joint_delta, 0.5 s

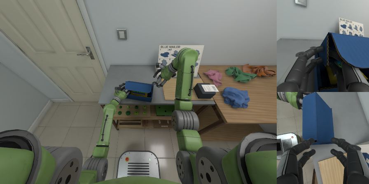R joints 4 5 72 55 97 -156 90, 575 -123 1069, 23 43 -87, 97 -21 15, 44, tips 18 -30 146, 18 30 146, -18 30 146, -18 -30 147. L joints -1 -29 44 82 66 -28 46, 619 100 965, 93 -36 -9, -35 -93 13, 0, tips 19 7 146, 18 -5 145, -18 -7 146, -18 6 146. Torso joints 699. Base. Camera 107 0 1539, 61 1 -79, 1 -100 0

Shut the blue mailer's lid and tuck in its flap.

R347653520267360409524501t500500500i500501500m500500500r500499500 L502507489505505497500500t500473482i500523488m500531481r500467477 T501 B500500500
